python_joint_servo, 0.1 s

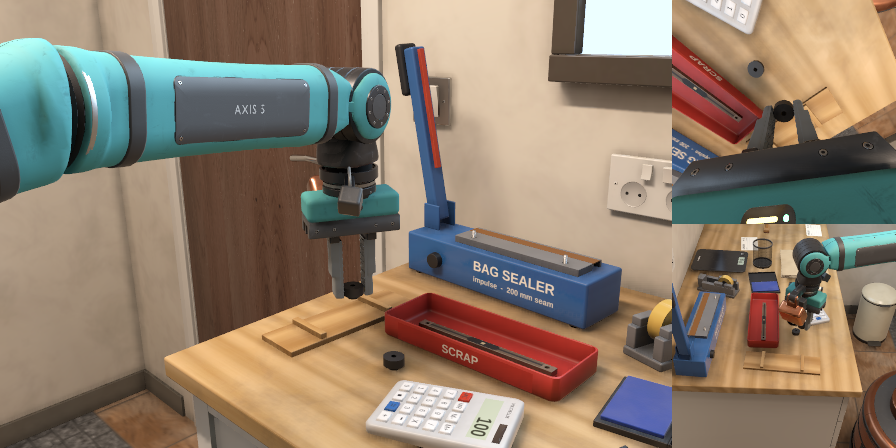R joints -30 -1 97 0 83 -49, 565 295 96, 0 0 -100, -98 18 0, 26. Base. Camera 246 -423 417, 37 88 -29, 92 -39 -4
arm.servo_j([-0.530, -0.023, 1.702, 0.000, 1.456, -0.863])
arm.gripper.move(0.026)
base.move(0.000, 0.000, 0.000)

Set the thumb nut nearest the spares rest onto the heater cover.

arm.servo_j([-0.522, 0.069, 1.527, -0.001, 1.540, -0.793])
arm.gripper.move(0.000)
